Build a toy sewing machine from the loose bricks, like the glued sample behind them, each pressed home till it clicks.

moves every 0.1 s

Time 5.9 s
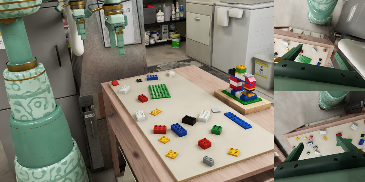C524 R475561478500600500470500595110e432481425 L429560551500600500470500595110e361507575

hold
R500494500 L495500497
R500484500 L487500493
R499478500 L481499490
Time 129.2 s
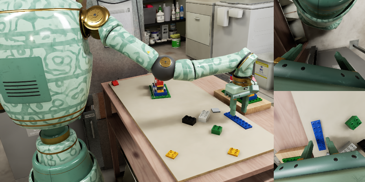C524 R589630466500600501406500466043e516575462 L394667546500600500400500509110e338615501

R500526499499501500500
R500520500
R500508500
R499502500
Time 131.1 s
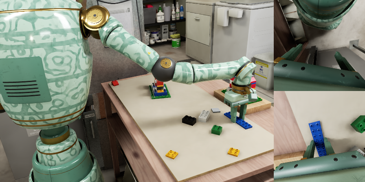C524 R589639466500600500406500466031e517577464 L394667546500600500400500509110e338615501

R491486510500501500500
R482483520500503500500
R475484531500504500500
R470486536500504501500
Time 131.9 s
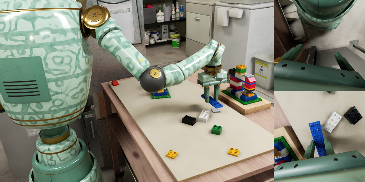C524 R567626492501600499403501476031e505583455 L394667546500600500400500509110e338614501

R467488541501503501500
R467488541500503501500
R468487540500504501500
R468487540501504501500
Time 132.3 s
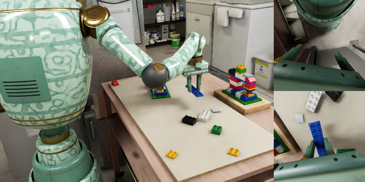C524 R552621510501600499402501481031e508578454 L394667546500600500400500509110e338614501

R467487541501504501500e517487508
R467487540500504501500e521486513
R468487540500504501500e524483516
R468487541501504501500e526481521
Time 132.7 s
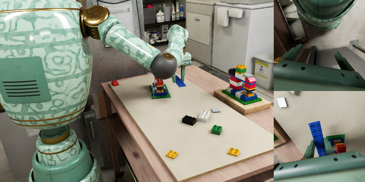C524 R537615527501600499401501487031e517571459 L394667546500600500400500509110e338615501

R467487541501504501500e527480527
R467490541500504500500e527480532
R469495540500504500500
R476505531501504501500
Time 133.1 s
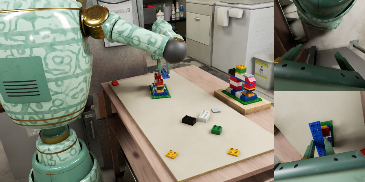C524 R523612545501600499400501493031e529561473 L394667546500600500400500509110e338614501

R483514521501503501500
R492514511501502500500
R498509504
R500505501
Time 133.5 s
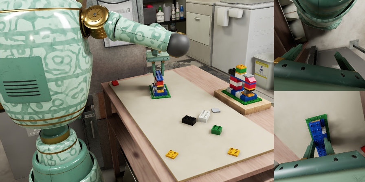C524 R518617550501600500400501496031e531560479 L394667546500600500400500509110e338614501

hold
hold
R499501500
R498501500
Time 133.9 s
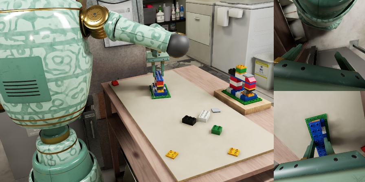C524 R518617550501600500400501496031e531560479 L394667546500600500400500509110e338614501

R499501500
R501501499
R500501500
R500502502
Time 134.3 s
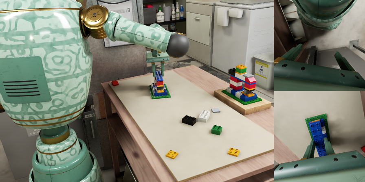C524 R518617550501600500400501496031e531560479 L394667546500600500400500509110e338614501

R500506501
R500512500
R500516499
R500518500
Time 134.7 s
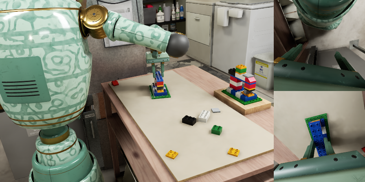C524 R518619550502600501400502496031e531560479 L394667546500600500400500509110e338614501

R500518500
R500515499
hold
hold
R500507499
